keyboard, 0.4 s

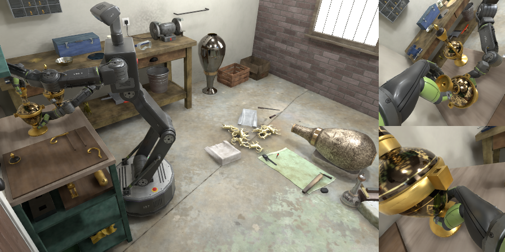R -965 945 1343, -49 46 -74, -83 0 56, 34, tips 16 20 124, 25 69 125, 8 69 124, -10 43 56, -22 42 51. L -963 689 1340, 1 100 1, 17 1 -99, 49, tips 20 -16 124, 20 -80 125, 2 -79 125, -13 -72 122, -28 -74 109. Base. Camera 1785, 0 58 82, 100 0 0

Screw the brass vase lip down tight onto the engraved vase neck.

R> x15 L> a1 w2 q33 z27 thumb -4 16 0 index 1 -9 0 middle 1 -10 0 ring 0 -16 0 little 0 -14 0
